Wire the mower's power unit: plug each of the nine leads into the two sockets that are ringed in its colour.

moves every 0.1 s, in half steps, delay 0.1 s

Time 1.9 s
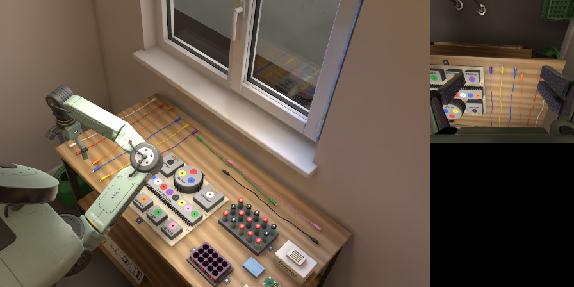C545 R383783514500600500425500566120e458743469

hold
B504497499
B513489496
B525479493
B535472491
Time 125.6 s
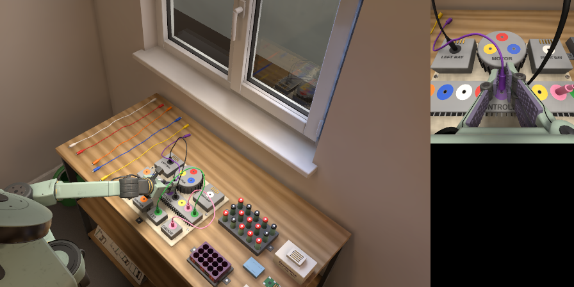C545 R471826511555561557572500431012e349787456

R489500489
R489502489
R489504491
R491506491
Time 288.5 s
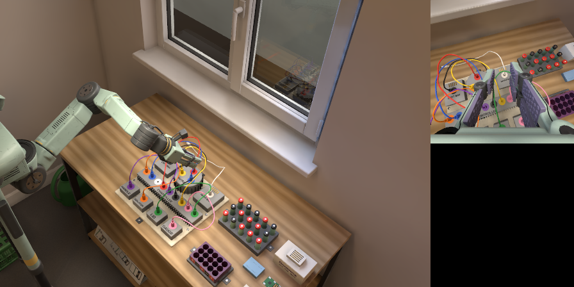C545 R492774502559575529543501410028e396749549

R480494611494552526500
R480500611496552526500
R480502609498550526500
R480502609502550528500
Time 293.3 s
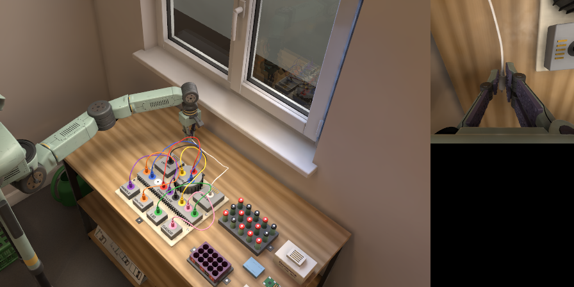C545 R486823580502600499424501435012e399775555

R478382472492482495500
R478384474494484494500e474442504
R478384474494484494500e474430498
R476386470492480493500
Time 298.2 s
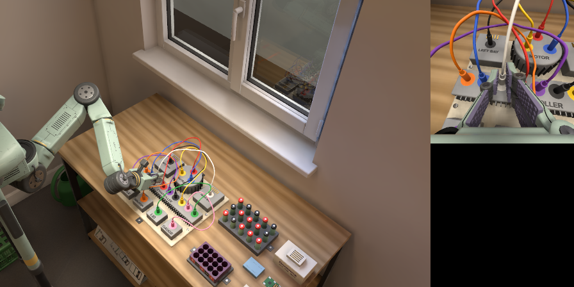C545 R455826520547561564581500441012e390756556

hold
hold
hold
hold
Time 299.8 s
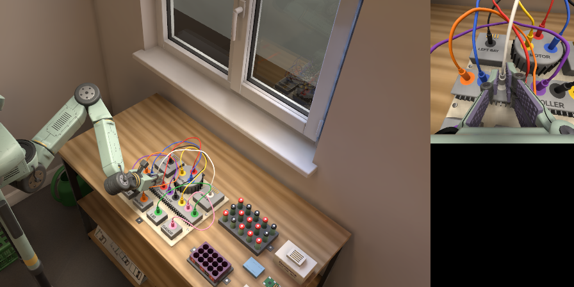C545 R455827520547560565581500441011e391756556

hold
hold
R500508500e498494498
R500500498
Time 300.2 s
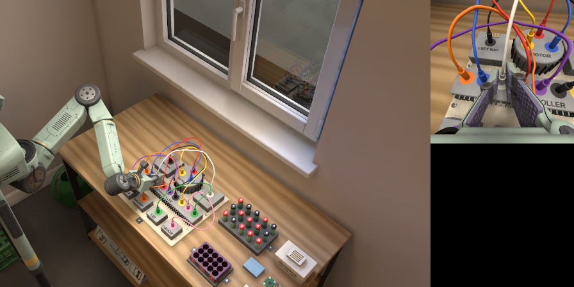C545 R455827520547560565581500441011e391757556

hold
R498498498
hold
hold
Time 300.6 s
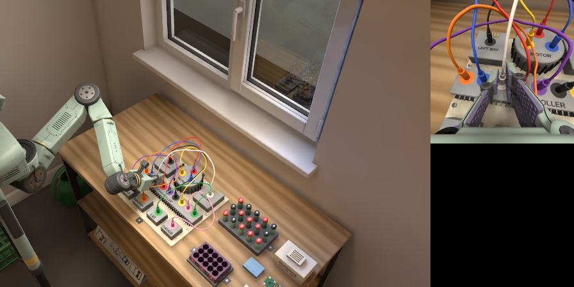C545 R455827520546561564581500441011e390756556

R500500500500500500500
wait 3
R500498498500500500511
R498498498
hold
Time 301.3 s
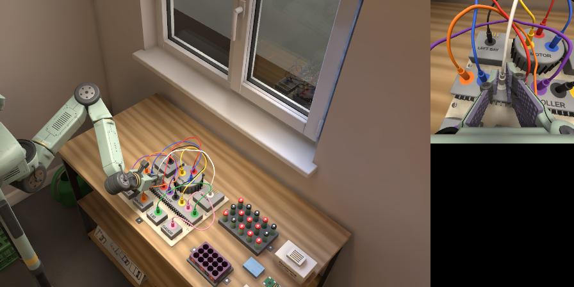C545 R455827520546561564581500441017e390755556

hold
hold
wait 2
R489480483500500500505
R476456466
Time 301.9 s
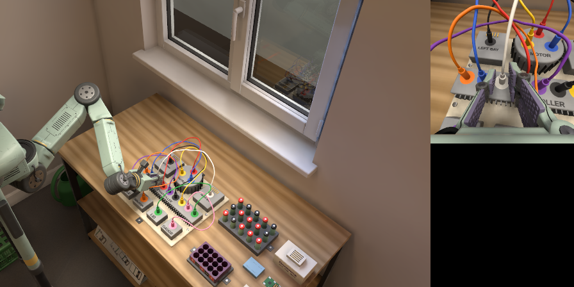C545 R455827520546561564581500441023e390755556

R469434458
R469424460
R474422466
R482432475
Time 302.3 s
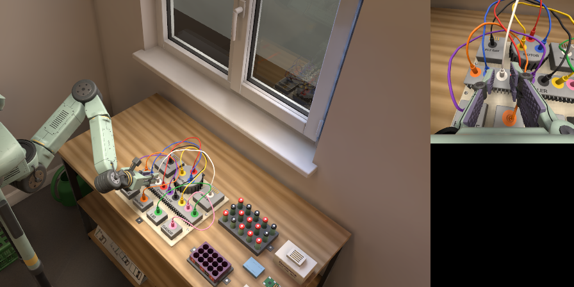C545 R449814512547561564581500441028e390750554

R491456485
hold
hold
R500500500
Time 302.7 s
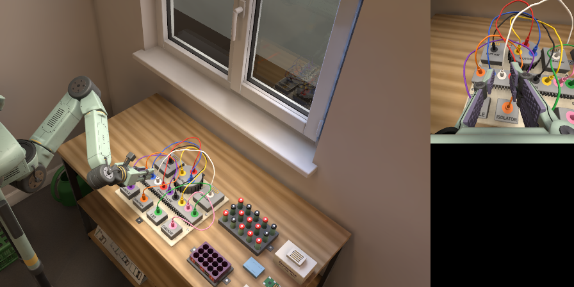C545 R447805508546561564581500441028e390745552

R502496496500500500540
R512484479498502502540
R525470460496504504540
R536458440494506506539
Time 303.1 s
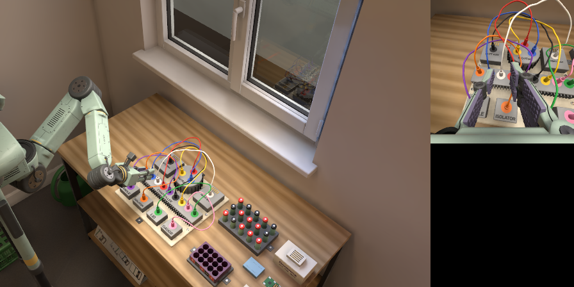C545 R448802505546563563580500441034e392744550

R543448429492506505500
R543446425491508507500
R546444421491508507500
R548442421491508507500
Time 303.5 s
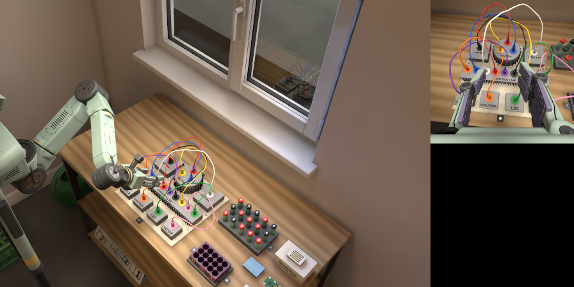C545 R456793492546568558578501437064e400742542

R545446425492508505500
R541450429492508505500
R539452435492508505500
R532462448494506504500
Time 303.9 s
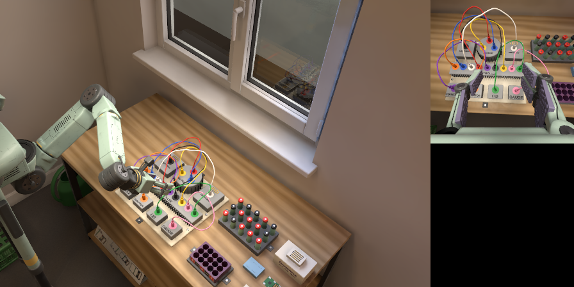C545 R466781476545574551574501433070e408738530

R523472462496504502500
R512484479
R504496494
hold
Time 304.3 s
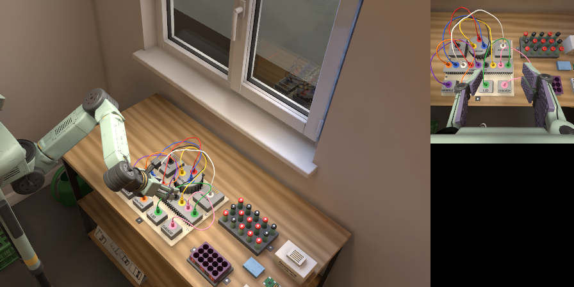C545 R471775467544576547572500431070e412736522

hold
hold
hold
hold
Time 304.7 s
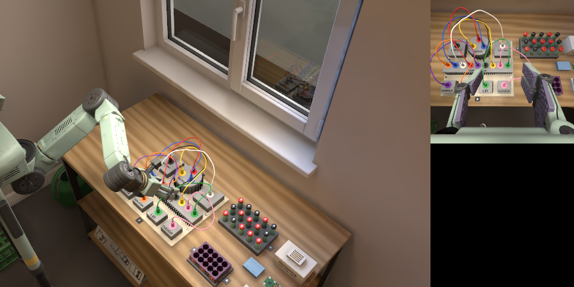C545 R471775467545576547572500431070e412736523

hold
hold
hold
hold
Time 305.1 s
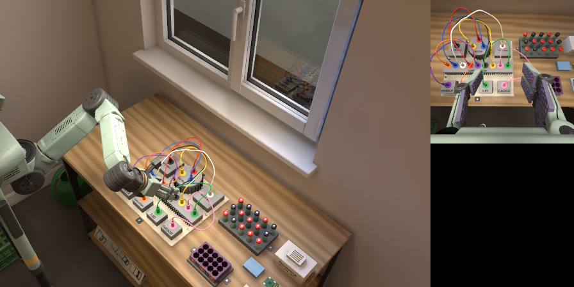C545 R471775467545576547572500431070e412736523

hold
hold
hold
hold
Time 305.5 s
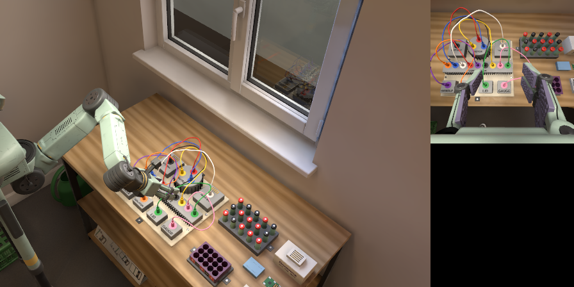C545 R471775467545576547572500431070e412736523

done
